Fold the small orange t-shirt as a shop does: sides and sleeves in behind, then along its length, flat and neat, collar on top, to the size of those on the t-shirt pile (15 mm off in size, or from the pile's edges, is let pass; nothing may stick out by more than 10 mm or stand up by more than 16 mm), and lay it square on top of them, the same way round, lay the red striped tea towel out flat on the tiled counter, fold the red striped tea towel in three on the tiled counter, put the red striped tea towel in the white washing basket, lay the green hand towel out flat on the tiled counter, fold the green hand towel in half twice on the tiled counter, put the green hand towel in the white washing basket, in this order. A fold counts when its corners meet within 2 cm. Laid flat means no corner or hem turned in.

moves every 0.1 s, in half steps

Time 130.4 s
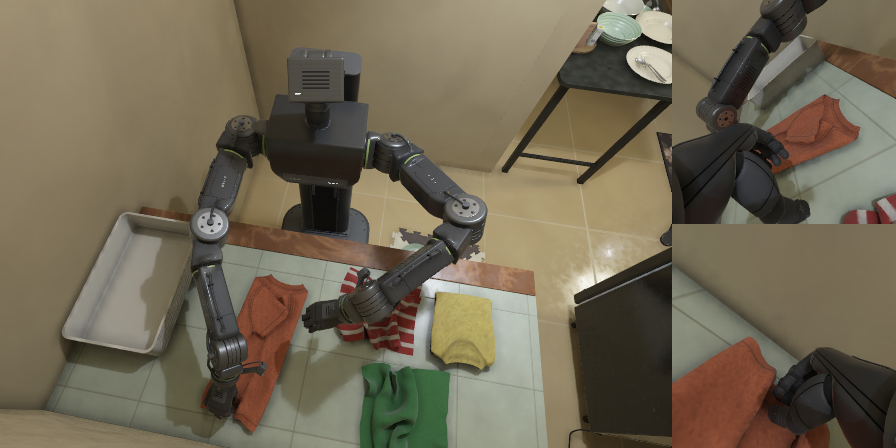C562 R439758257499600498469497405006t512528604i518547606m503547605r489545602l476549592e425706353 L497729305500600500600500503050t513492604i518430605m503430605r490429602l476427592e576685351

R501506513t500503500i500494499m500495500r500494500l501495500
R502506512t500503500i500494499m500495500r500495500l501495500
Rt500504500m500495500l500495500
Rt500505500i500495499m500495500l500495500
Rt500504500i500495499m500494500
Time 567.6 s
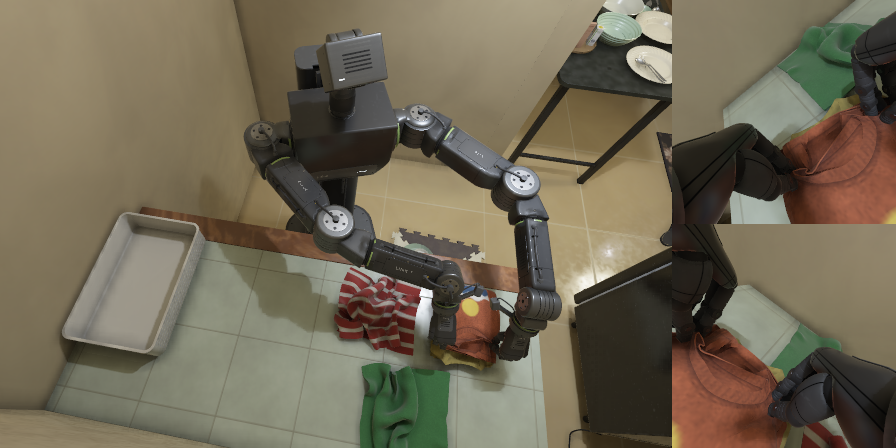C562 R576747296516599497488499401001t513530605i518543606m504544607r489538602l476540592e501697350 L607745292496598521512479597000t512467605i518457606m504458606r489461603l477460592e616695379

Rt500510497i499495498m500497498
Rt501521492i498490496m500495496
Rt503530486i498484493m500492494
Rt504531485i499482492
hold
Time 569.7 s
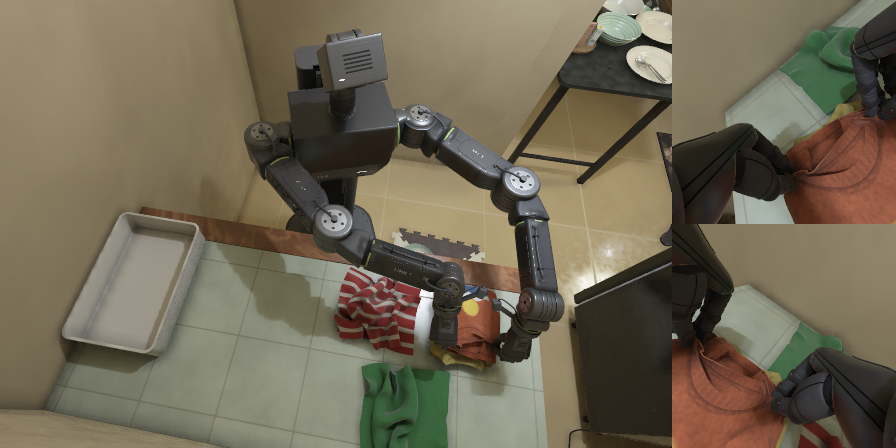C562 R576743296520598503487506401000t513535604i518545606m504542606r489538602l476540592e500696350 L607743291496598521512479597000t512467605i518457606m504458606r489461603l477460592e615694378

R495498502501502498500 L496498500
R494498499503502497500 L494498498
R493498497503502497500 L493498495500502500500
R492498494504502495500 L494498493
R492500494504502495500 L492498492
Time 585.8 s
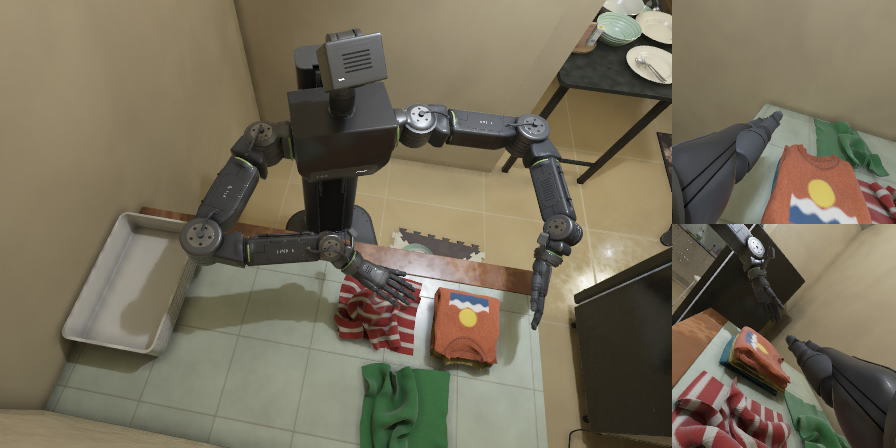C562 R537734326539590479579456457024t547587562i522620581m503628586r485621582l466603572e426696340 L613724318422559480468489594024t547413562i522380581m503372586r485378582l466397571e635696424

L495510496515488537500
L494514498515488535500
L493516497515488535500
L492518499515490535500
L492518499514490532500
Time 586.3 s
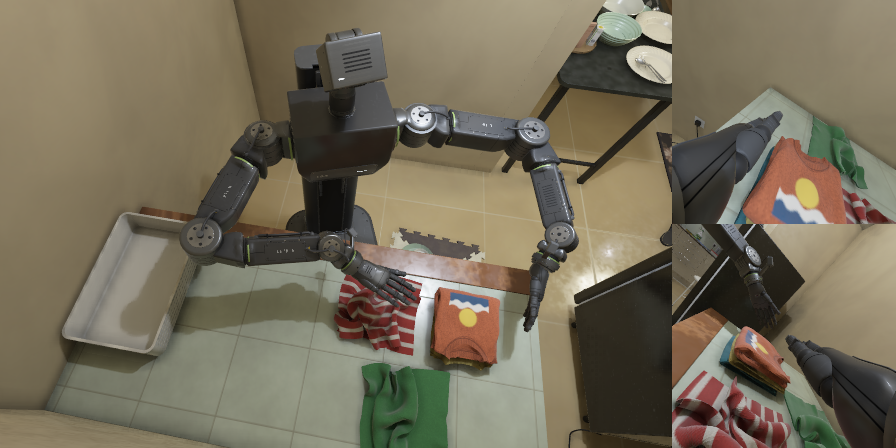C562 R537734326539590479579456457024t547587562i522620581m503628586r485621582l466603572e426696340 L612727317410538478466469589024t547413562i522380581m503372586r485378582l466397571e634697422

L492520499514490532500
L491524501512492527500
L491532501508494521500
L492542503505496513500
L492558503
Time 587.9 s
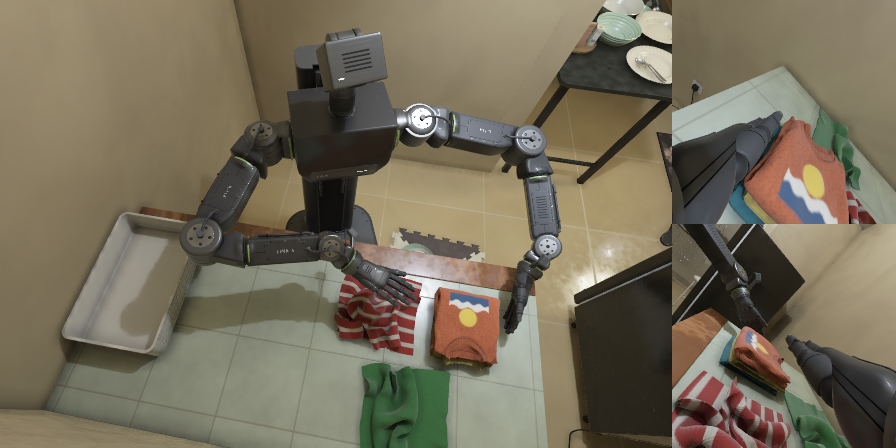C562 R537734326539590479579456457024t547587562i522620581m503628586r485621582l466603572e426696340 L609740318406522476468455584024t547413562i522380581m503372586r485378582l466397571e634702421

L490494509
L490494509
L487496510
L488496508
L486498507
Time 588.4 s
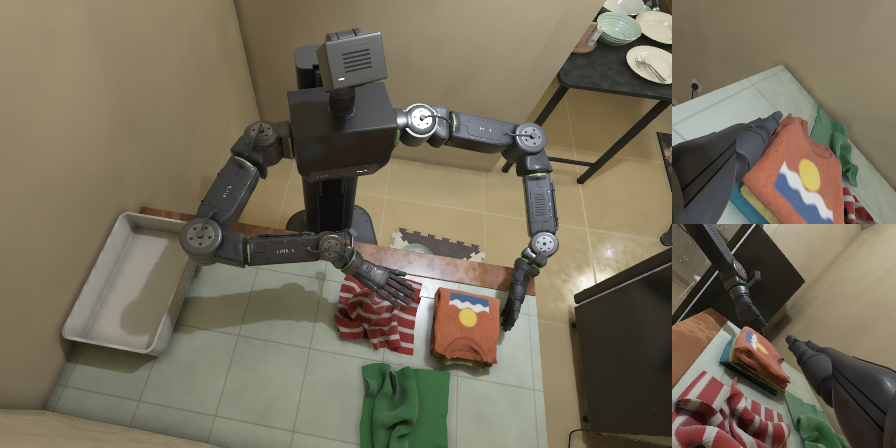C562 R537734326539590479579456457024t547587562i522620581m503628586r485621582l466603572e426696340 L607739319406522476468455584024t547413562i522380581m503372586r485378582l466397571e634701423

L486498507
L485498504501502498500
L485498504
L485498504
L488498503500500500500
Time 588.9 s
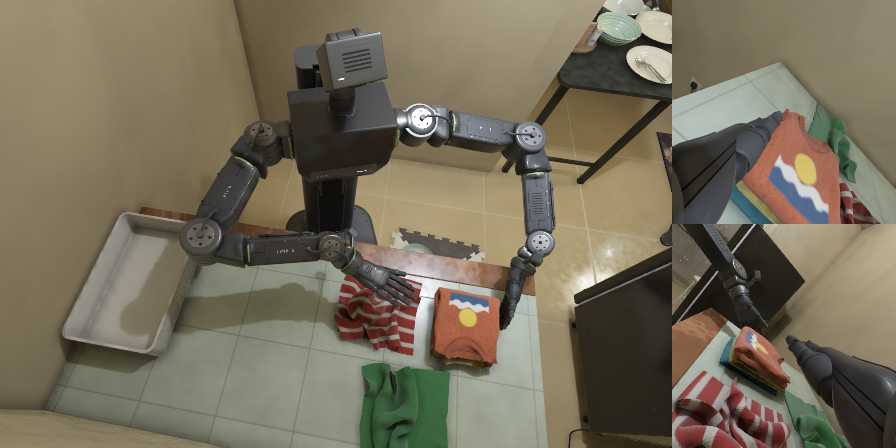C562 R537734326539590479579456457024t547587562i522620581m503628586r485621582l466603572e426696340 L605739320405523476468455584024t547413562i522380581m503372586r485378582l466397571e634701423

L488498503
L488498502
L488498502
hold
hold
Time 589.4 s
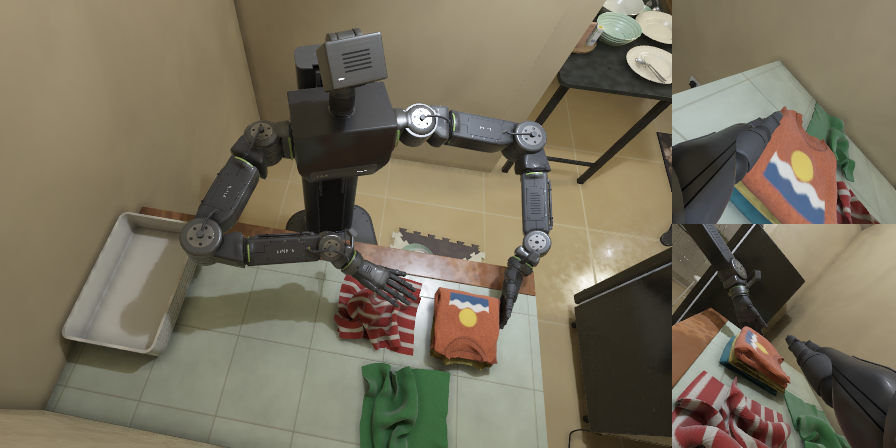C562 R537734326539590479579456457024t547587562i522620581m503628586r485621582l466603572e426696340 L603739320405523476468455584024t547413562i522380581m503372586r485378582l466397571e634701423

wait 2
L497496503
L498494506
L497492507
L499490508
L497490507
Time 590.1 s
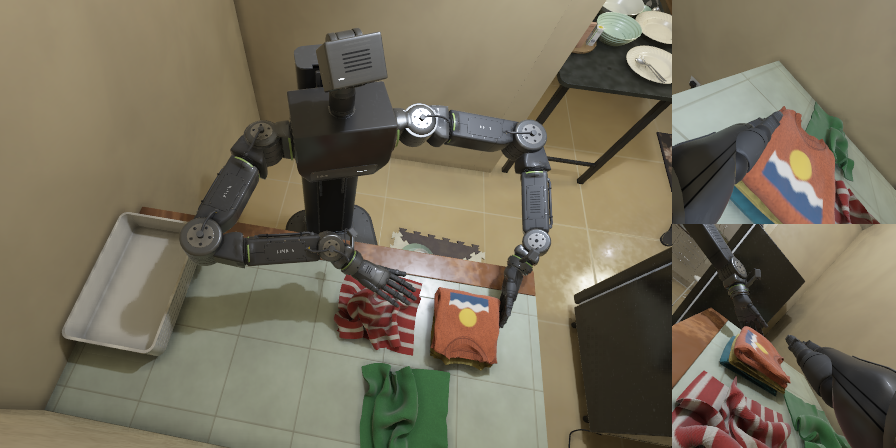C562 R537734326539590479579456457024t547587562i522620581m503628586r485621582l466603572e426696340 L603739321406523476468455584024t547413562i522380581m503372586r485378582l466397571e634701424

L496490509499500502500
L494492508
L492494508
L491496505
L489498504
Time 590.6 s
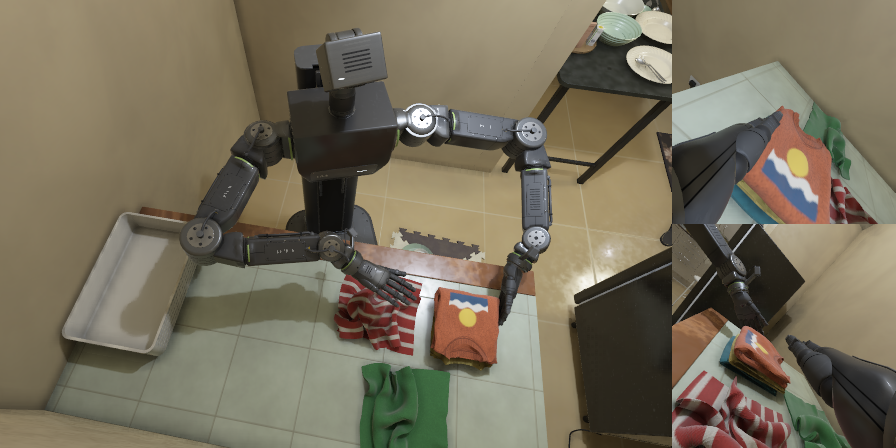C562 R537734326539590479579456457024t547587562i522620581m503628586r485621582l466603572e426696340 L602737322405522476469455584024t547413562i522380581m503372586r485378582l466397571e635700426

L487498505r500500499
L487498505r500501500
L489496504
Lr500501501
hold
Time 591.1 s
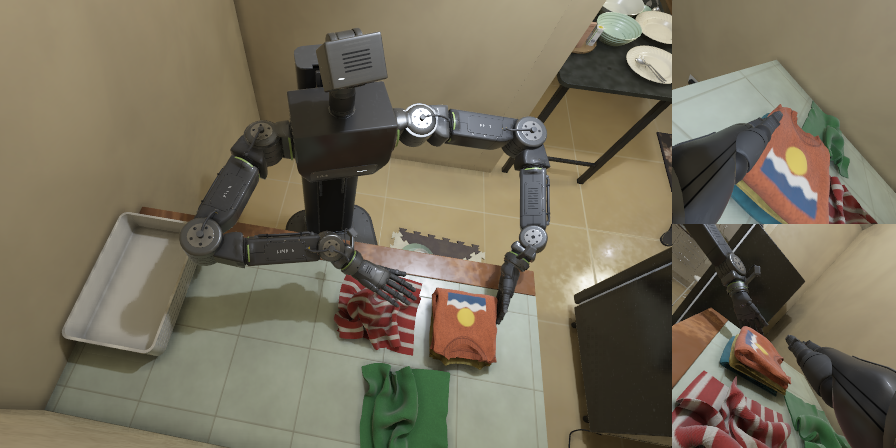C562 R537734326539590479579456457024t547587562i522620581m503628586r485621582l466603572e426696340 L600737323405522476469455584024t547413562i522380581m503372586r485378581l466397571e635700426

hold
Lr500501502
R498500504501500503500
R501504507502498505500
R505510509504496511500 Lr500500501
R508514512505494513500
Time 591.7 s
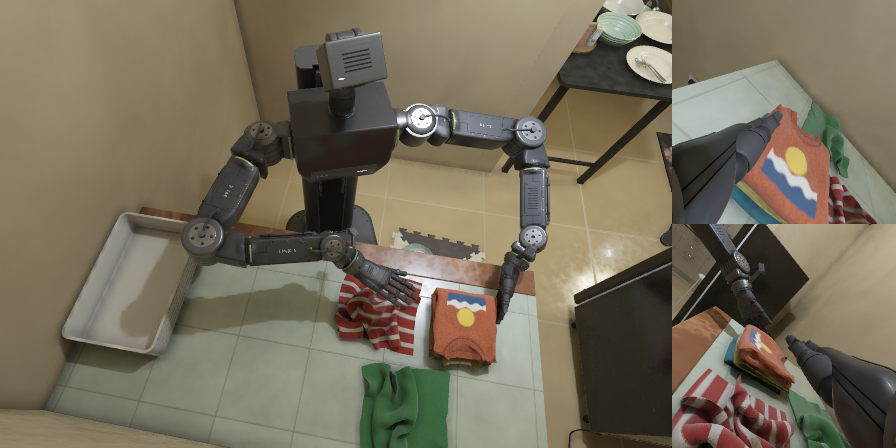C562 R537735326537591481581459458024t547587562i522620581m503628586r485621582l466603572e427695340 L600737323405522476469455584024t547413562i522380581m503372586r485378582l466397571e635700426

R510518513508494517500 Lr500500499
R512522512507494518500 L497496503r500502502
R512524512509492519500 Lr501500500
R513526510509492519500
R513528510509492519500 L497496501
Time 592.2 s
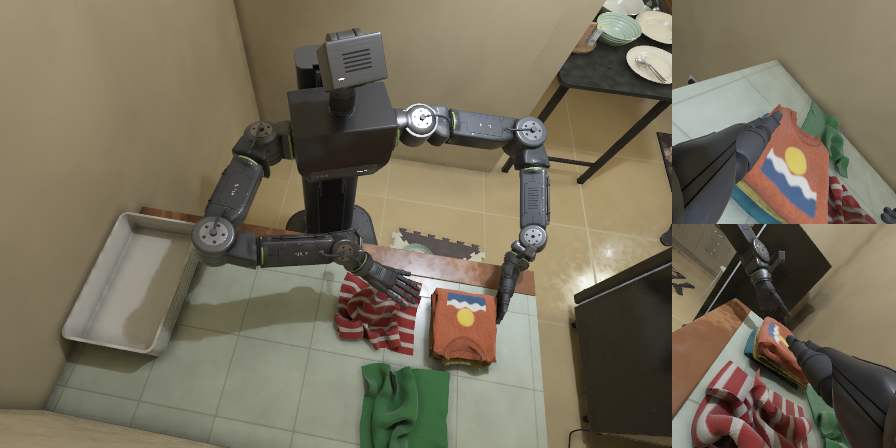C562 R540741329524596489588474460024t547587562i522620581m503628586r485621582l466603572e434690338 L600737323405522476469455584024t547413562i522380581m503372586r486378582l466397571e635700426

R513530506508492521500 Lr499500500
R514532504510492522500e549472493 L497496501r499500500
R513532501510492522500e553470494 L497496501
R513534501508492521500e550476495
R512534498507492520500 L499494502
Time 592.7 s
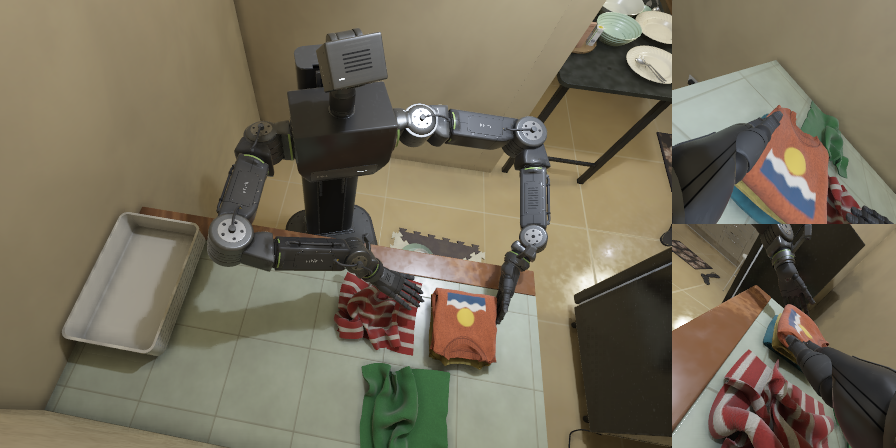C562 R543748329509600497593491465024t547587562i522620581m503628586r485621582l466603572e444684336 L600736323405522476469455584024t547413562i522380581m503372586r485378582l466397571e635700426

R512534497507492520500
R511534496507492518500
R509532493506492518500 L497496503
R508530492504492515500
R507524494503494512500
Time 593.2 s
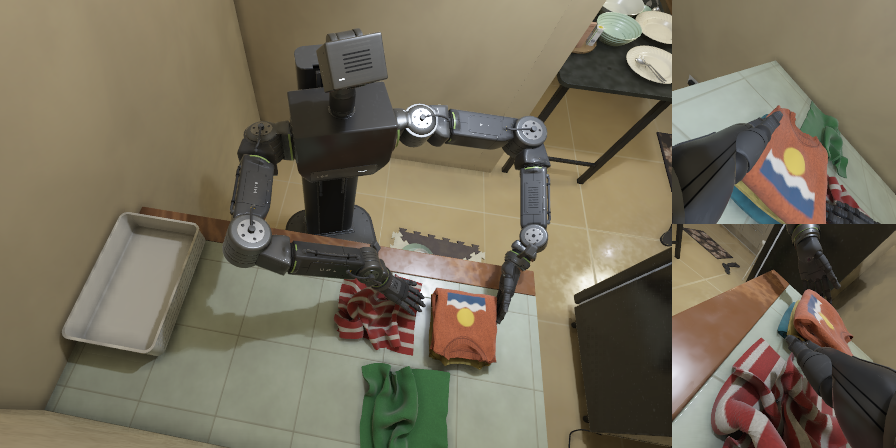C562 R545755328496600501595504469024t547587562i522620581m503628586r485621582l466603572e453684335 L600736323405522476469455584024t547413562i522380581m503372586r485378582l466397571e635700427

hold
R500506500
hold
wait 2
R499500502
R502500501
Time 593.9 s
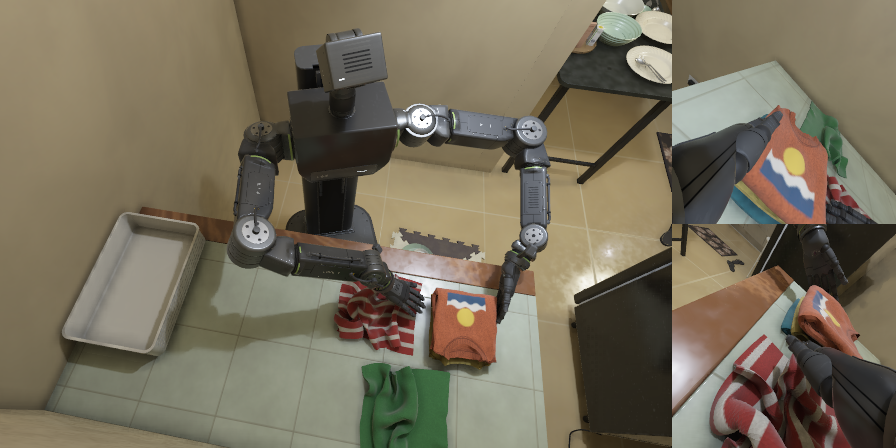C562 R545757327493600502595507471024t547587562i522620581m503628586r485621582l466603572e456684335 L600736323405522476469455584024t547413562i522380581m503372586r485378582l466397571e635700427

R504500502
R506500501
R506500501
R506500501
R506498501
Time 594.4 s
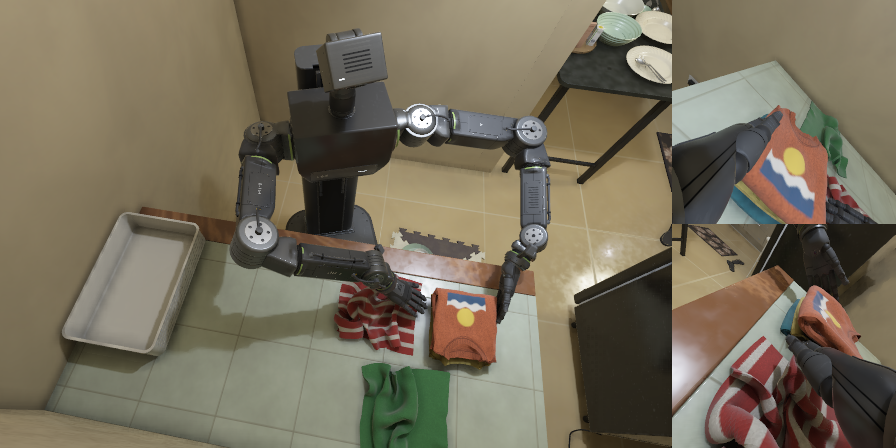C562 R547757327493600502595507471024t547587562i522620581m503628586r485621582l466603572e457685335 L600736323405522476469455584024t547413562i522380581m503372586r485378582l466397571e635700427

R506498501
R508500501
R508500501e513498501
R506500501m501501500
R507498499
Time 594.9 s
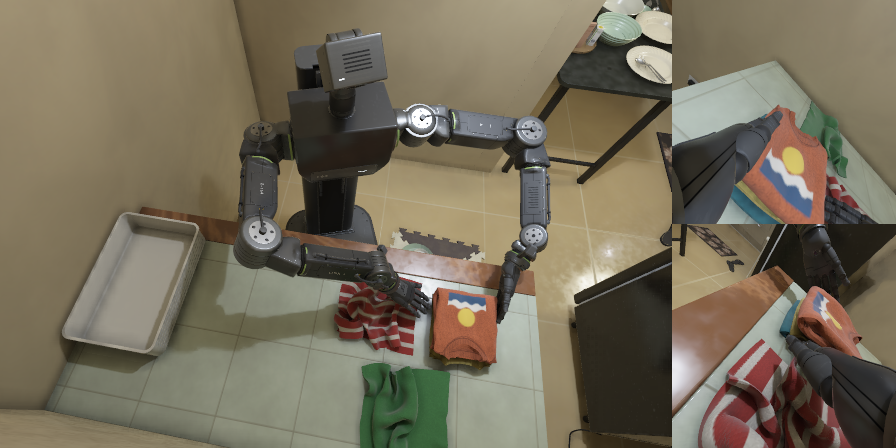C562 R549757327493600502595507471024t547587562i522620581m503628586r485621582l466603572e459685335 L600736323405522476469455584024t547413562i522380581m503372586r485378582l466397571e635700427

R506500501
R506500501 L497498501l500501501
R506500501
Rm500502497
Ll500500501
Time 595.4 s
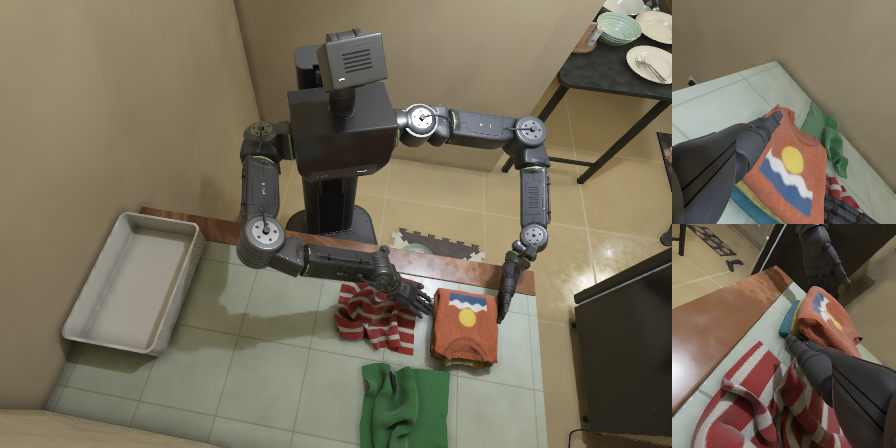C562 R550758327493600502595507471023t547587562i522620581m504626589r485621582l466603572e461685336 L600736323405522476468455584024t547413562i522380581m503372586r485378582l466396570e635700427

hold
Rm500504495 Ll501501502
Rm500504494 Ll500501501
Rm500504494 Ll500502502
R497496503m500505495
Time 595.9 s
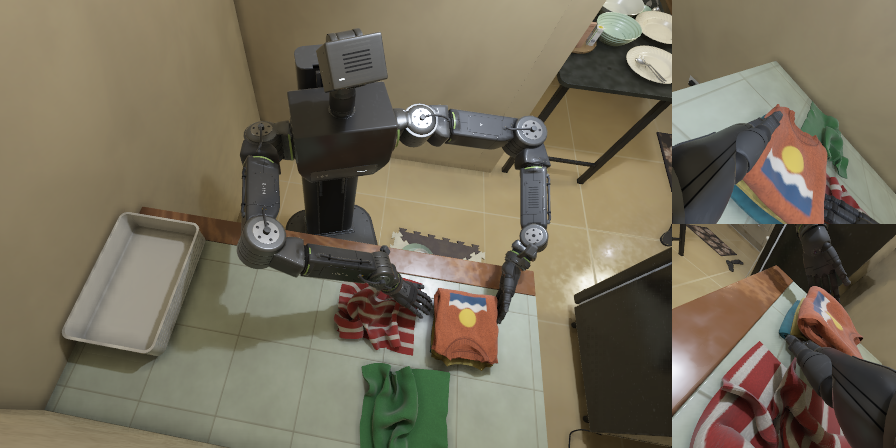C562 R550758327493600502595507471023t547587562i522620581m503627587r485621582l466603572e461685336 L601736323405522476468455584024t547413562i522380581m503372586r485378582l467397572e635700427

R485490504m501506494
R471482507m501504495
R471474507498498495500m502503496
R481468505498498490500
R499464502496498485500m500499502
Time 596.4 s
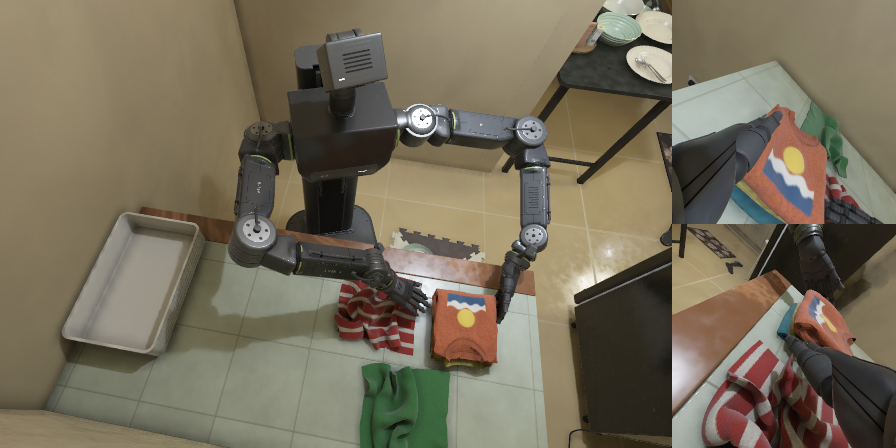C562 R547754327495600501596505471026t547587562i522620581m504632582r485621582l466603572e456683336 L600736323405522476469455584024t547413562i522380581m503372586r485378582l467399574e635700427

R513460499495496481500m499497504 Ll499498497
R529458499493496475500e496498500
R538458497494496473500 Ll499498496
R549460497492496473500 Ll500497495
R554466495492496473500 Ll500497495
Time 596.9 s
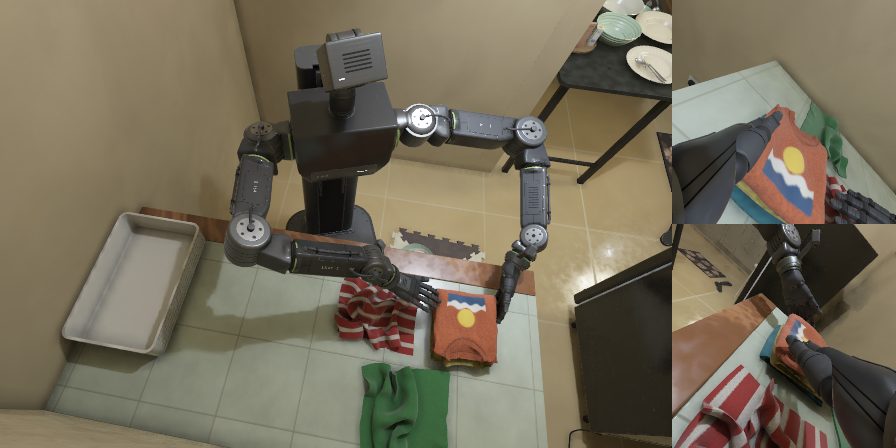C562 R554746326512599497596488474024t547587562i522620581m503629585r485621582l466603572e454683336 L600736323405522476469455584024t547413562i522380581m503372586r485378582l466398573e635700427

R559478495492498473500 Ll500498497
R561486494492498473500
R568496494494498473500
R575500493495500476500
R579504493494500478500
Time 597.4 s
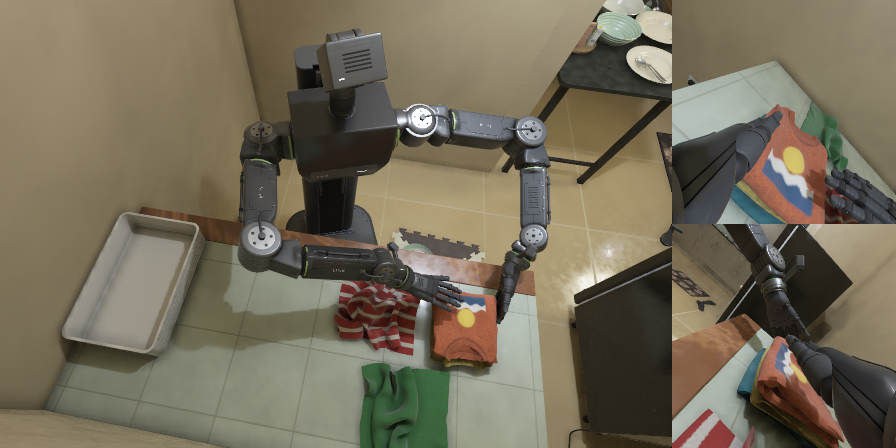C562 R568743325530595493592469477024t547587562i522620581m503629586r485621582l466603572e460691335 L600736323405522476469455584024t547413562i522380581m503372586r485378582l467398573e635700427

R579506493493500480500e564550508 Ll500499498
R572508494493500480500e554552510
R563510494495502481500e547550512
R550514495496502483500e538552512
R538518497497500488500
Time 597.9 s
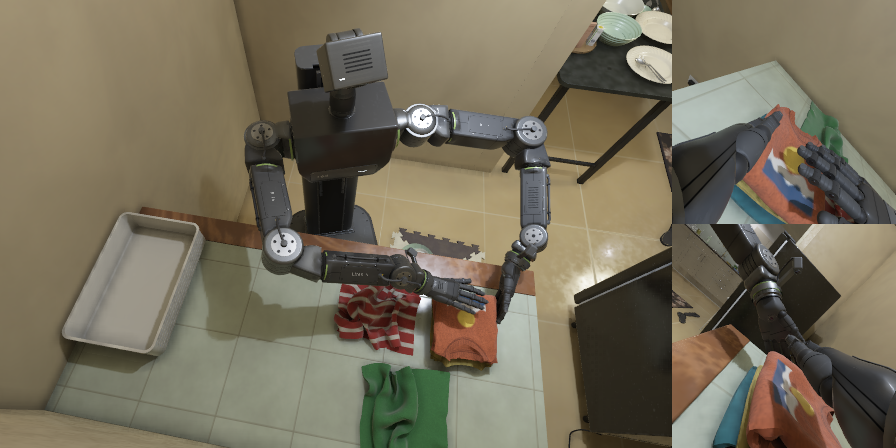C562 R584745323542590489587456477024t547587562i522620581m503629586r485621582l466603572e471701337 L600736323405522476469455584024t547413562i522380581m503372586r485378582l467398573e635700427

R527528498497500492500
R518538499
R509532499
hold
hold
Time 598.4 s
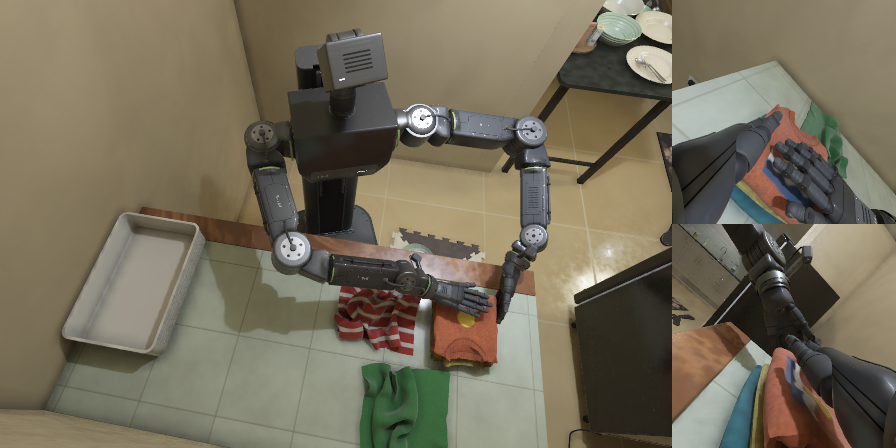C562 R588751322545588489586453478024t547587562i522620581m503629586r485621582l466603572e475708339 L600736323405522476469455584024t547413562i522380581m503372586r485378582l467398573e635700427

hold
hold
R497500501
R497506501
R497510503
R497512503
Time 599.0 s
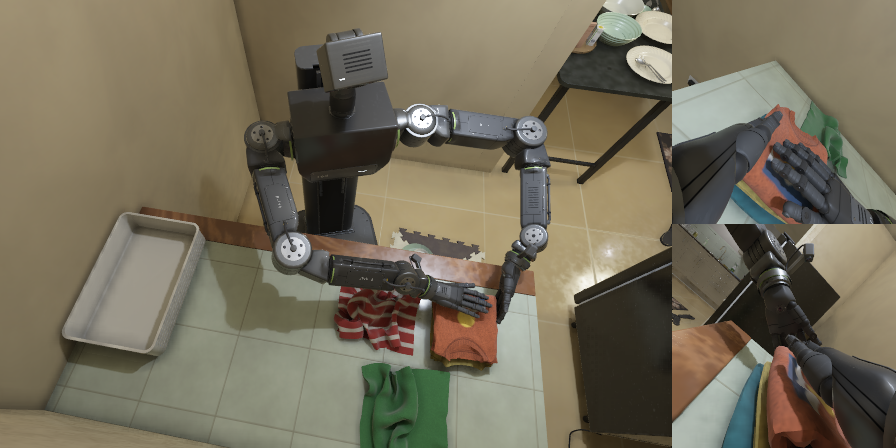C562 R588752322545588488586453478024t547587562i522620581m503629586r485621582l466603572e475709339 L600736323405522476469455584024t547413562i522380581m503372586r485378582l467398573e635700427

R497512503
R497514501
R497514501
R497514501
R497512503
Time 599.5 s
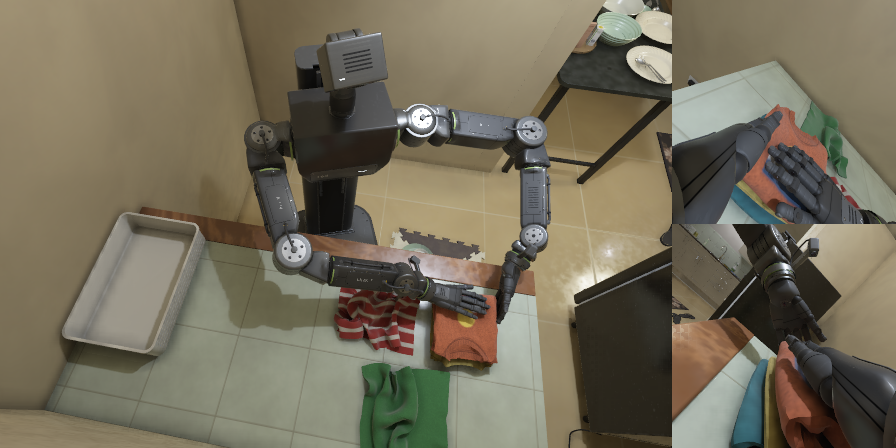C562 R588755322545588488586453478024t547587562i522620581m503629586r485621582l466603572e475711340 L600736323405522476469455584024t547413562i522380581m503372586r485378582l467398573e635700427

R497512503
R497512503
R497514501
R497514501
R497514501
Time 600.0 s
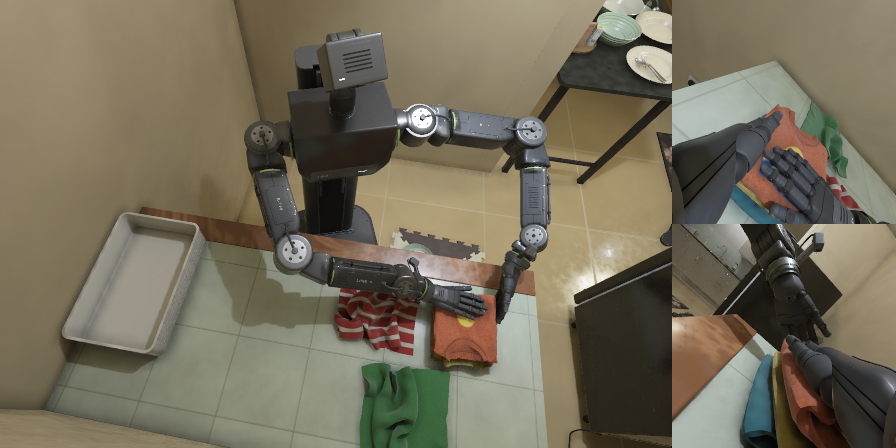C562 R588758322545588488586453478025t547587562i522620581m503629586r485621582l466603572e476714340 L600736323405522476469455584024t547413562i522380581m503372586r485378582l467398573e635700427

R498514504
R498514504
R497514503
R497512501i500500501
R497514501500502500500
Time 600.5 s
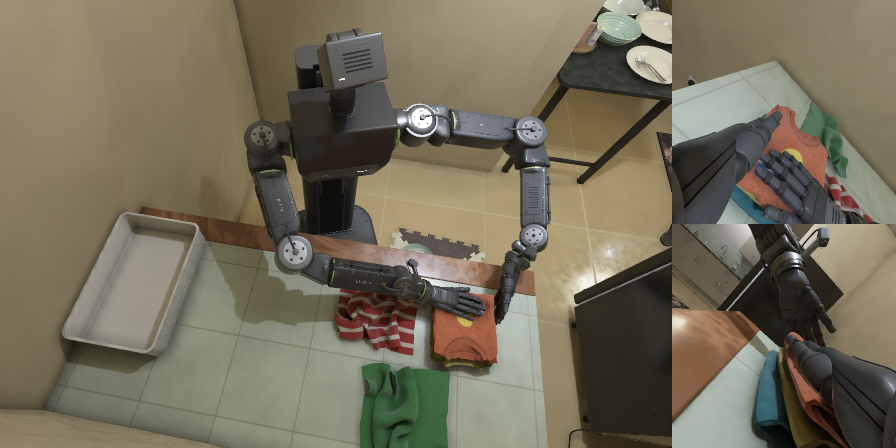C562 R588761322546588488586453478025t547587562i522621580m503629585r485622581l466603572e476716341 L600736323405522476469455584024t547413562i522380581m503372586r485378582l467398573e635700427

R497516501
R497518501
R497518501m501498502
R497498501500500500500t500500501
R498498499i501498503 Ll499498497
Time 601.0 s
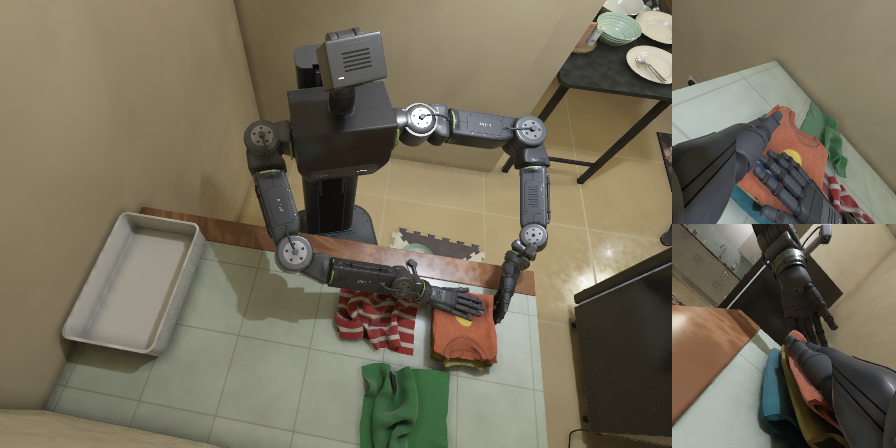C562 R588762322546588488585453478026t547587562i522622580m504630584r485622581l466604571e476718342 L600736323405522476469455584024t547413562i522380581m503372586r485378582l467398573e635700426

Ri501497503m500498503r500499502
Rt501500500i501497503
Rt499500500m500498502 Ll499498498
Rt499500500m500498502r499499500
Rt499500500r499500500
